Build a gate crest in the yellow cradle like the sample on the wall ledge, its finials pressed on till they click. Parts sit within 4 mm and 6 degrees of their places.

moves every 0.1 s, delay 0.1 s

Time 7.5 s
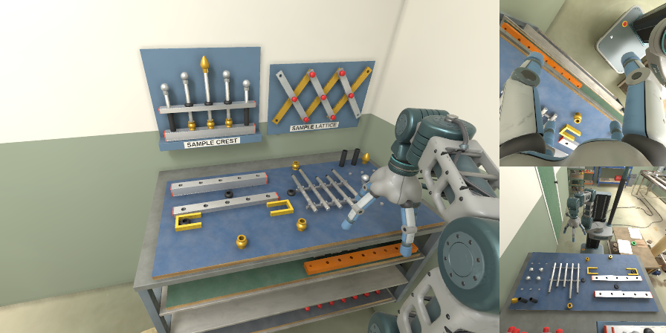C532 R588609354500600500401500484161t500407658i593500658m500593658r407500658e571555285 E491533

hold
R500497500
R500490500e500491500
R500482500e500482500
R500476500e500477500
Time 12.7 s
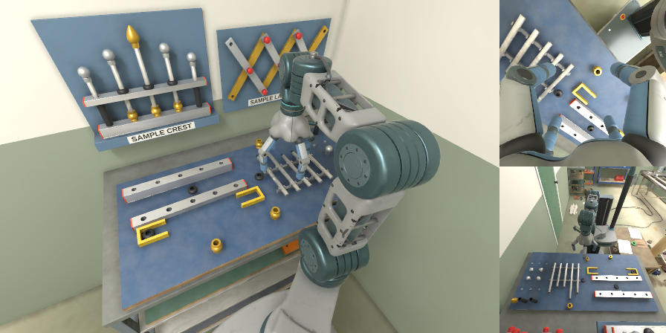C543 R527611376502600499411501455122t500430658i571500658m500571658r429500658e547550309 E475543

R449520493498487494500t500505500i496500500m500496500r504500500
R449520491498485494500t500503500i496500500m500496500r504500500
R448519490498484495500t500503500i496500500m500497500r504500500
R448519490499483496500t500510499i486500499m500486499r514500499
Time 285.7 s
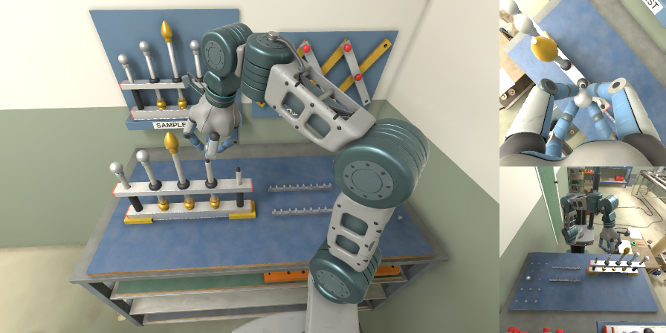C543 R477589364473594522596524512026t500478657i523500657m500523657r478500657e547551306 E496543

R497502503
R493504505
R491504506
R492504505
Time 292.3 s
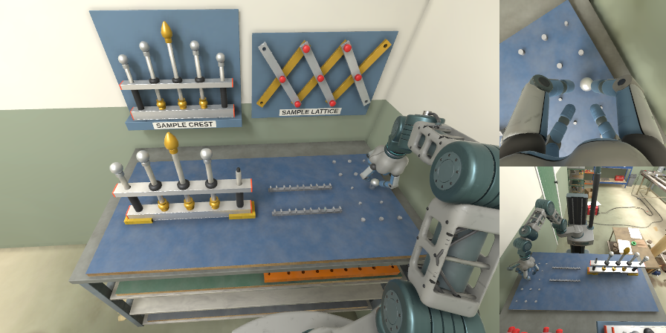C543 R619645393516594530531524408046t500468657i533500658m500532657r467500657e589560308 E496543

hold
hold
hold
R500506502
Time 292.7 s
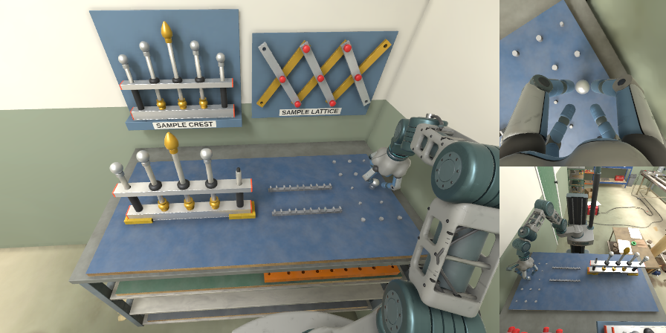C543 R621646393516594530531524408046t500468657i533500658m500532657r467500657e590560309 E496543

R501512504
R502518507e504510510
R503521508e505512512
R503519506
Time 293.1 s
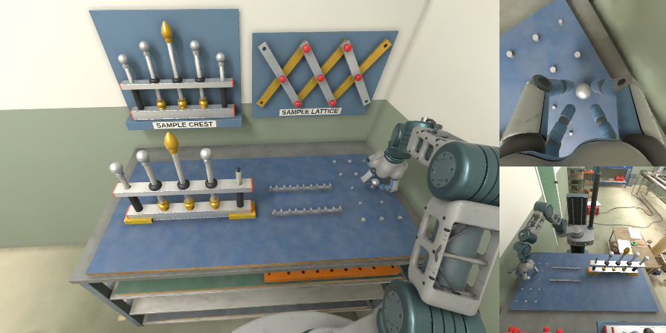C543 R622652395516594530531524408046t500468657i533500658m500532657r467500657e591562311 E496543

R502514505
R501507502
R500502501500500500500
R500500500
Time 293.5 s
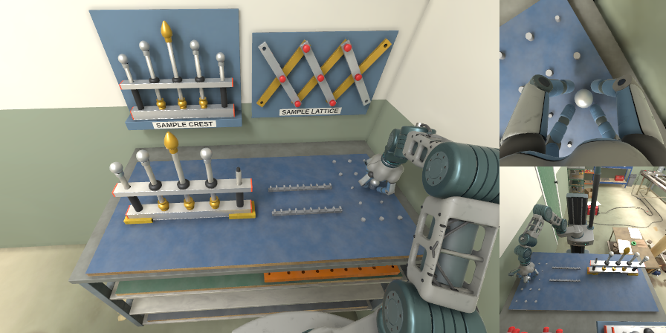C543 R622657397516594530531524408046t500468657i533500658m500532657r467500657e592565315 E496543

hold
Rt500505500i495500500m500496500r504500500
hold
Rt500505500i495500500m500496500r504500500
Rt500505500i495500500m500496500r504500500
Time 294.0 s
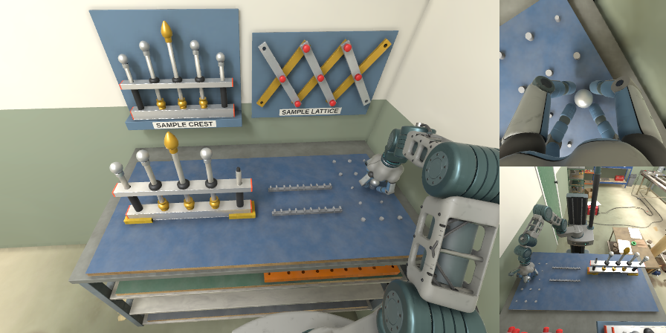C543 R622657397516594530531524408039t500472657i529500658m500529657r470500657e592565315 E496543

Rt500505500i495500500m500496500r504500500
Rt500505500i495500500m500496500r504500500
Rt500505500i494500500m500496500r504500500
Rt500501500i499500500m500501500r504500500
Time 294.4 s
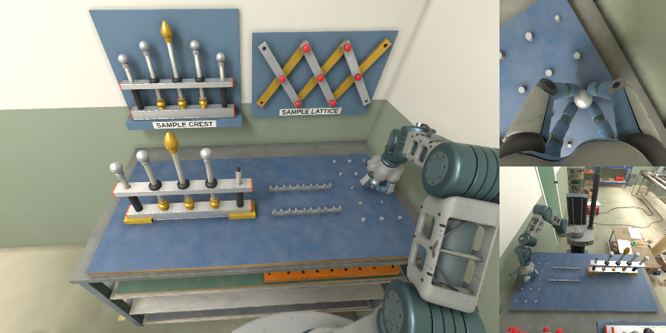C543 R622657397516594530531524408029t500478658i524500658m500526658r475500657e592565315 E496543

Rm500501500r504500500
Rt500504499i495500498m500496499r503500499
Rt500508497i487500495m500489496r508500496
Rt500510495i483500492m500485494r512500494
R500499500i484500493
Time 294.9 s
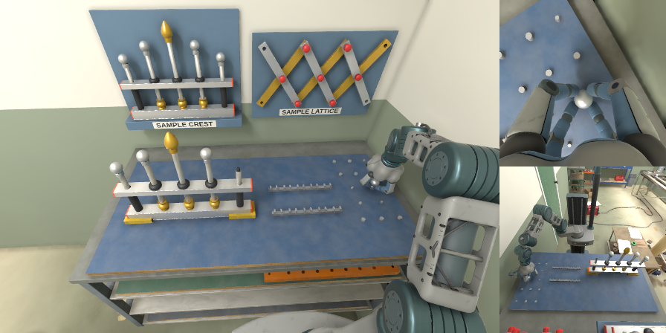C543 R622657397516594530531524408028t500479658i523500658m500525657r477500657e592565315 E496543

R500493500t500509496i485500493
R499486500
R497479499
R493474497500499500500
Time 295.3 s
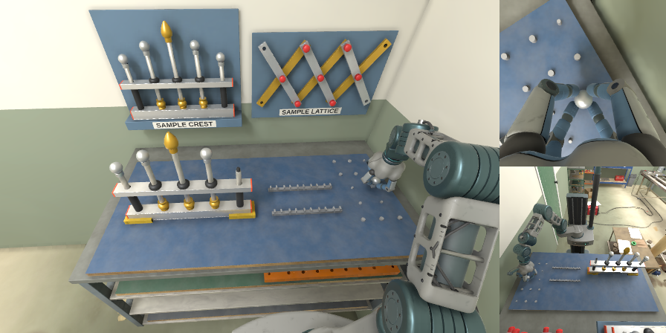C543 R622653397516594530531524408027t500479657i523500658m500525657r477500657e592564314 E496543

R483470493499496500500
R471469490499493500500
R462469488499490500500i485500493m500486494r512500495
R457470487499488500500t500510496i483500492m500484493r514500494
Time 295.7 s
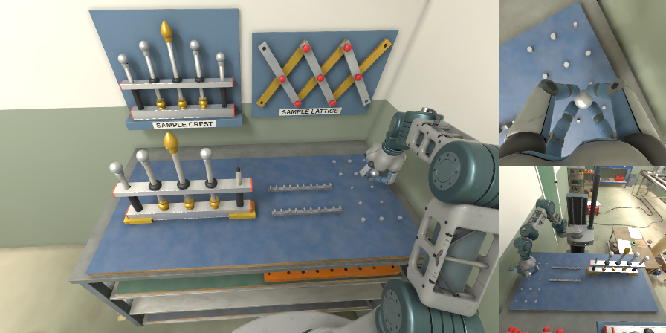C543 R613640394514594531538524411027t500479657i523500658m500525657r477500657e588559308 E496543

R453472487499487500500t500511495i481500491m500482492r516500493
R451474488499486500500t500512494i480500490m500481491r516500492
R450475488499484500500
R450476488498483500500
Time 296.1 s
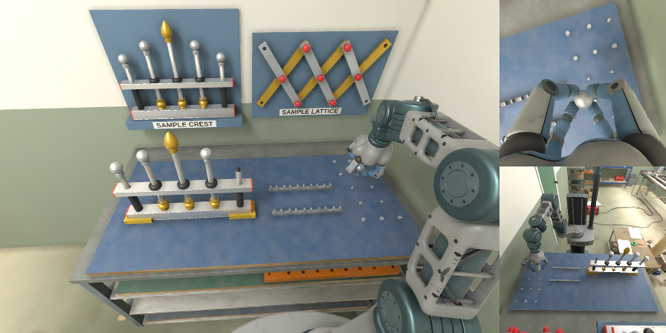C543 R593629388508594533555523420026t500479657i522500658m500525657r477500657e582554298 E496543

R449477488498483500500
R449478489499482500500
R449479489499482500500
R448480489499482500500
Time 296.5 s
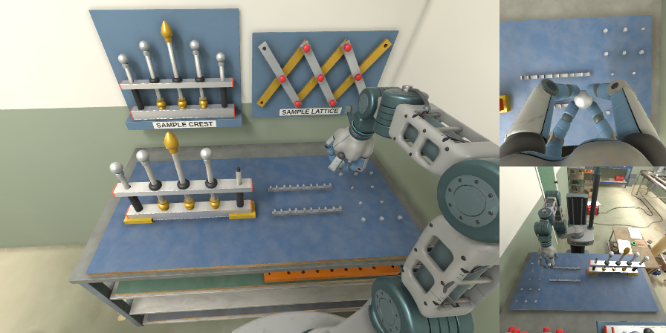C543 R572619383501595532574521436026t500479657i522500658m500525657r477500657e577551291 E496543

R448481489499482501500
R448481489500482501500
R449482489500483501500
R448483489500483501500t500509496i483500492m501484493r513500494
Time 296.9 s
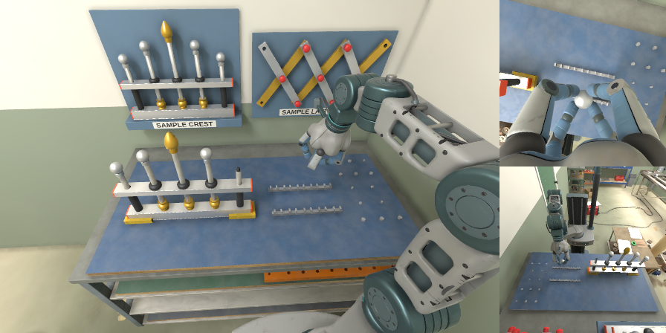C543 R550611378492595531588521457026t500479657i522500658m500525657r477500657e575551289 E496543

R447483489500484501500t500508497i485500493m501486494r512500495
R447484488500485501500i486500494m501487494r511500495
R447485487500485501500m501487494
R448486487500486501500m501487494
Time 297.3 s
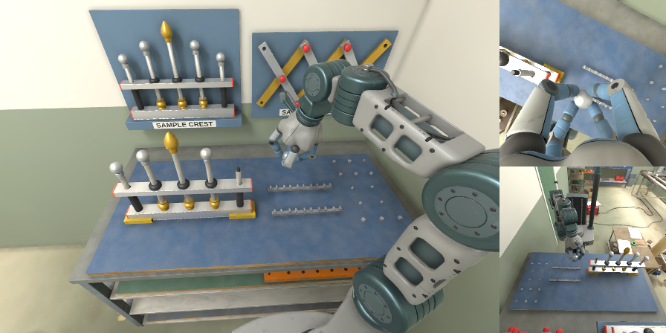C543 R527604373484595529595522478027t500479657i523500658m500525657r477500657e571551291 E496543

R449488487500488501500m501487494
R451490487500490501500m501487494
R458493488500493501500
R467496489500495501500
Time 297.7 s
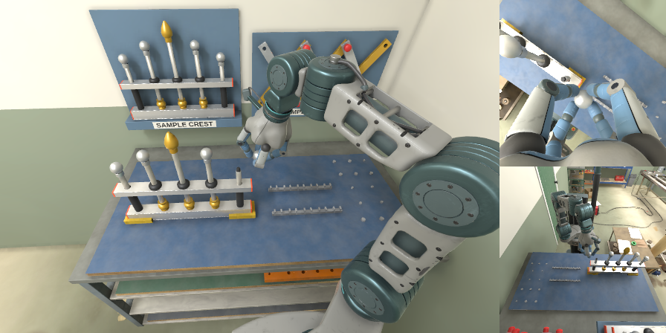C543 R504599367479594526597523495027t500479657i523500658m500525657r477500657e564551296 E496543

R479500492500497501500
R488503496501498501500m501487494
R495503498m501487494
Rm501487494
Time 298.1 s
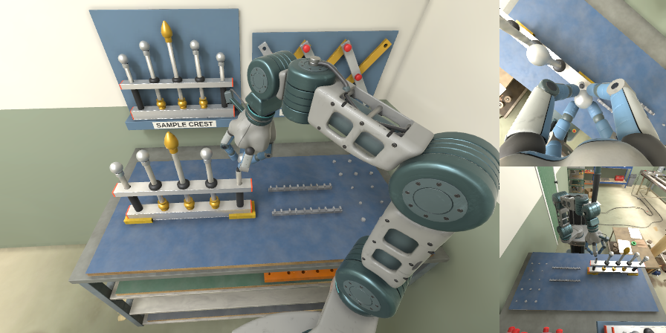C543 R498599365477594526597524498027t500479657i523500658m500525657r477500657e562551297 E496543

Rm501487494
Rm501487494r511499495
R500500501i485499493m501487494r511499495
R497501504i485499493m502487494r511499495
R493503506i485499493m502487494r511499495
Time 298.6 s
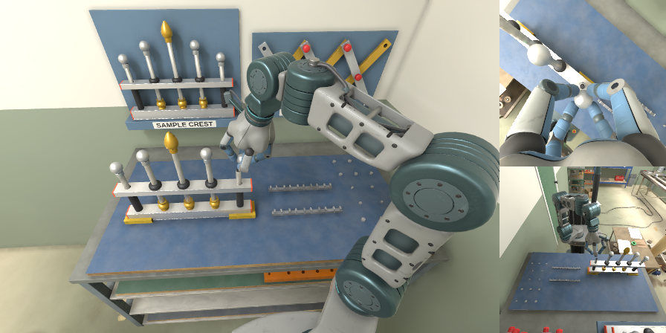C543 R498599365477594526597524498027t500479657i523500658m500525657r477500657e563551297 E496543

R492504507m502487494r511499495
R493504506m502487494r511499495
R496504504i486499494m502487494r511499495
R499505502i486499494m502487494r511499495
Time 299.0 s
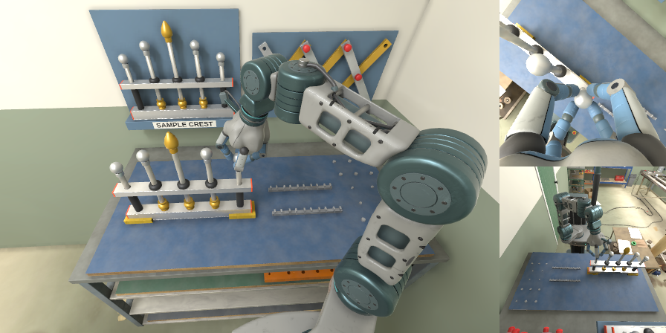C543 R494601368477594526597524499027t500479657i523500658m500525657r477500657e560551300 E496543

R500506500i485499494m502487494r511499495
R500507500i485499494m502487494r511499495
R500507500i485499493m502486494r511499495
R500507500i485499493m502486494r511499495
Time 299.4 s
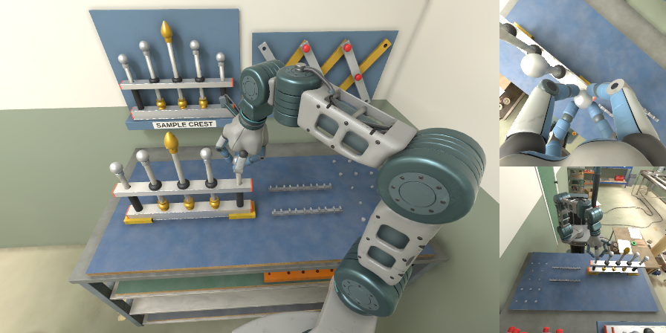C543 R494604368477594526597524498027t500479657i522500658m500525657r477500657e560551300 E496543

Ri485499493m502487494r511499495
Ri485499493m502487494r511499495
Ri485499493m502487494r511499495
Ri485499493m502487494r511499495
R500501500t500510495i482499491m502483492r515499493
R500503500t500516492i473499485m502474486r524499487
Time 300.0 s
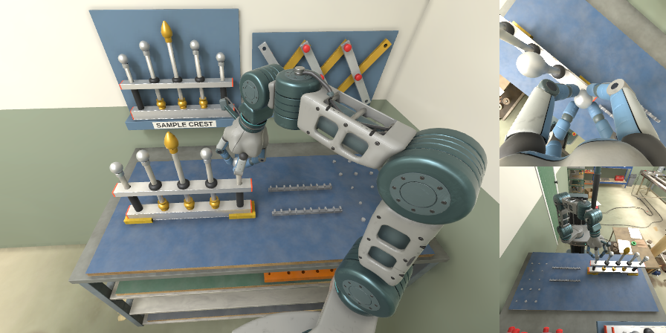C543 R494605368477594526597524498027t500479657i522500658m500525657r477500657e560551300 E496543

R500506500t500520489i468499480m502469482r529499483
R500509500i468499480m502469482r529499483
R500511500t500522488i465499477m502466479r532499480
R501514500t500524486i461499474m502463476r535499477
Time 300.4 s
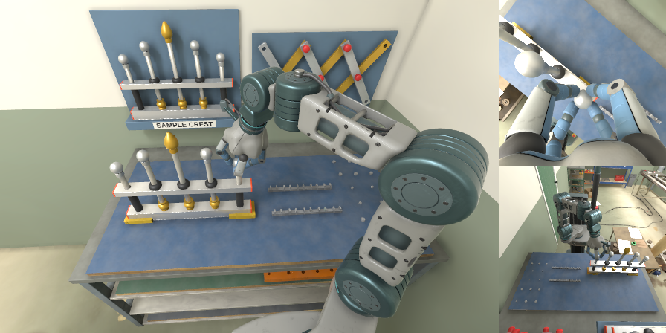C543 R494606368476593527597525499025t500480657i522500657m500524657r478500656e560551300 E496543

R501516500t500528483i458500470m500460473r538500473
hold
hold
R500508501
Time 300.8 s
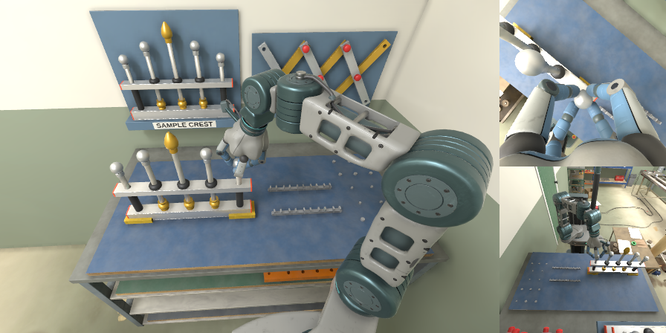C543 R494606368475593528597526499025t500480657i522500657m500524656r478500656e561551300 E496543

R500501501
R499500502
hold
hold
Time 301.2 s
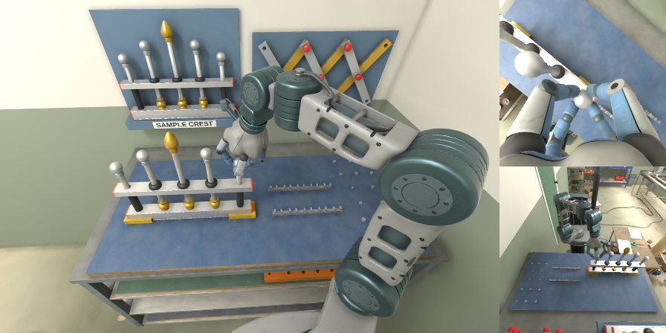C543 R494606368477594526597524499025t500480657i522500657m500524657r478500656e560551300 E496543

Rt500523487i465500477m500466479r532500480
Rt500515492i475500486m500476488r522500488
Rt500505498i491500497m500492497r508500497
Rt500499500i501500500m500501500r499500500
R501495499t500497500i503500500m500503500r497500500
R501489498t500495499i505500499m500505499r495500499
R503480497t500490500i509500499m500508500r491500500
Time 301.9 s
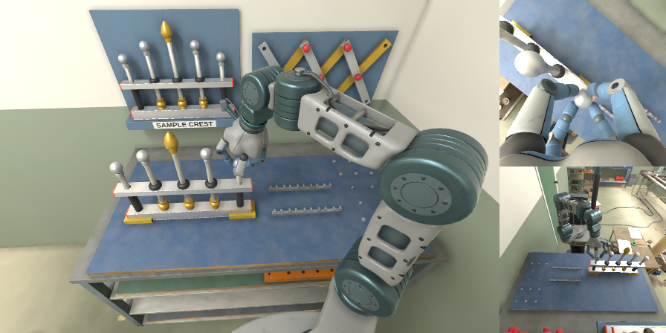C543 R495605368477594526597524498030t500478657i524500658m500526657r475500657e560551300 E496543

R507477495t500492500i507500499m500506500r493500500
R517479490499502500500t500495501i505500500m500502501r496500501
R528484484499504500500
R537488478500505500500
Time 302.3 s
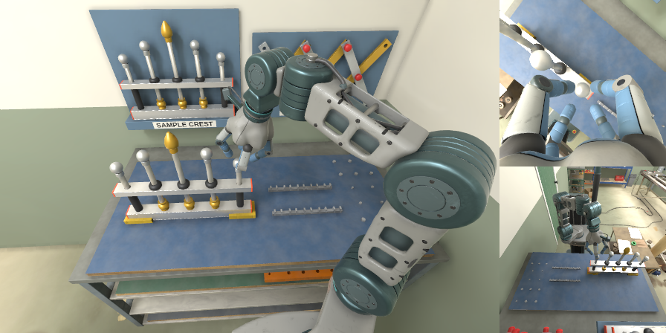C543 R500596364477594526597524497045t500469657i531500657m500532657r468500657e565550295 E496543

R541489476500505500500
R541490476500505499500
R540492478499505499500e526502482
R533494481499504499500e521501488
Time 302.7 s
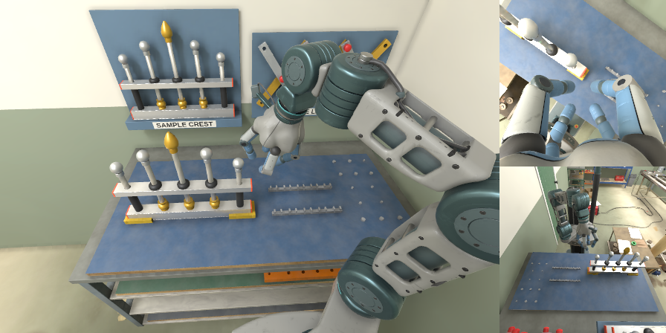C543 R516591355479594528596525490044t500469657i532500657m500531658r468500657e577552285 E496543

R528495485500504499500e514498490
R519497490500503499500
R513499493
R507500497
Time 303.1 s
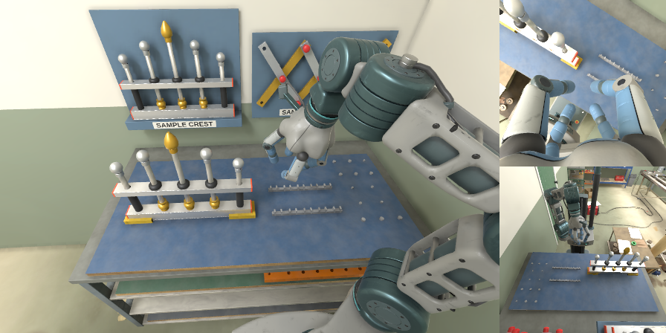C543 R526589349480594529596525485044t500469657i532500657m500531658r468500657e581551281 E496543

hold
R500500501
hold
hold
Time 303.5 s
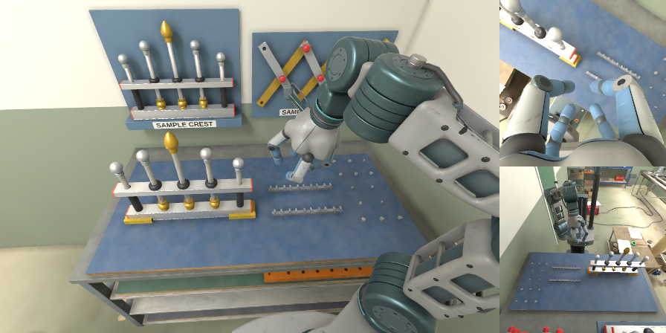C543 R528589348481594529596524485044t500469657i532500657m500531658r468500657e582551280 E496543

hold
hold
hold
hold
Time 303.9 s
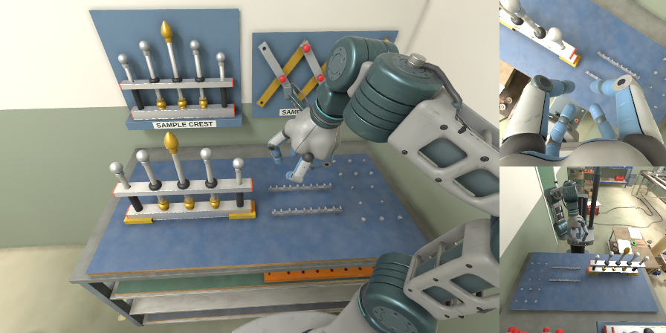C543 R528589348481594529596524485044t500469657i532500657m500531658r468500657e582551280 E496543

hold
hold
hold
hold
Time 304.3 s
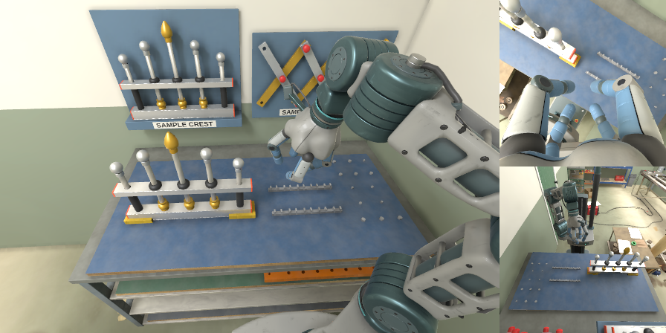C543 R528589348481594529596524485044t500469657i532500657m500531658r468500657e582551280 E496543

done
